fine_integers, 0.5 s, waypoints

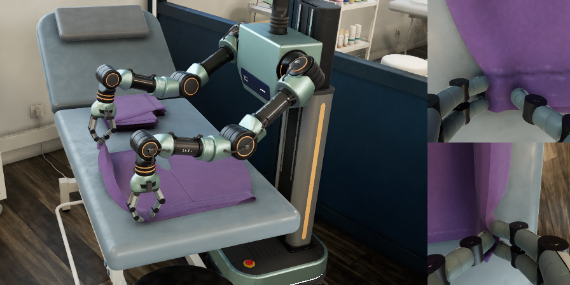R 689 -86 84, 17 1 -99, 99 3 17, 0, tips 0 -12 145, 12 0 145, -12 1 145. L 644 334 17, 0 0 -100, -100 -3 0, 22, tips 0 21 145, 12 -18 147, -12 -18 147. Base. Camera 1024 1639 913, -37 -82 -43, -92 39 5
68937,-8576,8382,21025,21654,1863,0,0,-1249,14480,1152,19,14499,-1151,51,14470,64388,33399,1716,-22561,21856,48,2176,0,2090,14469,1152,-1811,14658,-1151,-1781,14659,0,0,0

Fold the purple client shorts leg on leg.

68918,-8641,8392,21150,21498,1907,0,0,1778,12647,1151,-2057,13279,-1151,-2004,13270,63736,33395,1333,-22551,21838,23,699,0,1397,14515,1151,-939,14677,-1151,-895,14673,-13,25,4
